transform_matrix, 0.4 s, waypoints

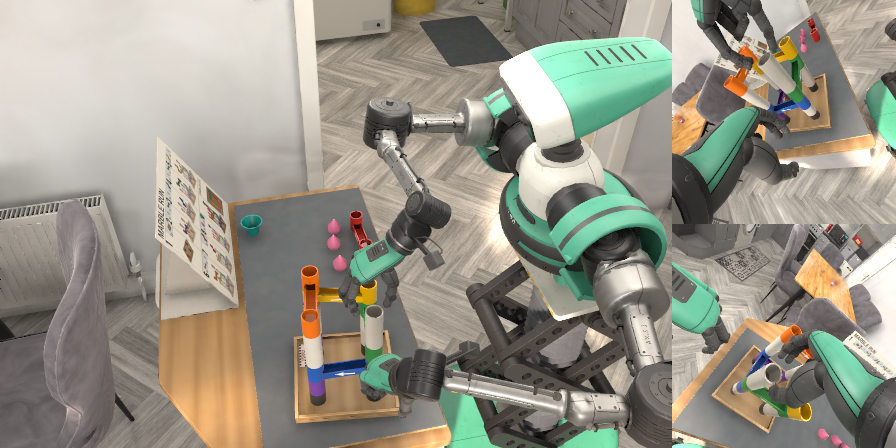R 457 128 1018, 1 2 -100, 100 0 1, 46, tips 16 16 124, 24 77 126, 6 77 125, -10 41 61, -21 39 55. L 454 284 935, 1 0 -100, -34 94 0, 46, tips 15 -16 124, 24 -77 125, 7 -77 125, -10 -40 66, -22 -39 60. Base. Camera 647 967 1942, -12 -76 -64, -98 19 -4
right matrix: -0.002 1.000 0.013 0.457 1.000 0.002 0.018 0.128 0.018 0.013 -1.000 1.018; gripper: 0.046; thumb: 0.016 0.016 0.124; index: 0.024 0.077 0.126; middle: 0.006 0.077 0.125; ring: -0.010 0.041 0.061; little: -0.021 0.039 0.055
left matrix: -0.939 -0.343 0.006 0.454 -0.343 0.939 0.002 0.284 -0.006 0.000 -1.000 0.935; gripper: 0.046; thumb: 0.015 -0.016 0.124; index: 0.024 -0.077 0.125; middle: 0.007 -0.077 0.125; ring: -0.010 -0.040 0.066; little: -0.022 -0.039 0.060
base: 0.000 0.000 0.000

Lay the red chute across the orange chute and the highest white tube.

right matrix: -0.002 1.000 0.011 0.471 1.000 0.002 0.019 0.041 0.019 0.011 -1.000 1.006; gripper: 0.041; thumb: 0.015 0.021 0.124; index: 0.024 0.074 0.126; middle: 0.006 0.074 0.125; ring: -0.010 0.041 0.066; little: -0.021 0.039 0.059
left matrix: -0.940 -0.342 0.005 0.455 -0.342 0.940 0.005 0.284 -0.006 0.003 -1.000 0.935; gripper: 0.047; ring: -0.010 -0.040 0.065; little: -0.021 -0.039 0.060
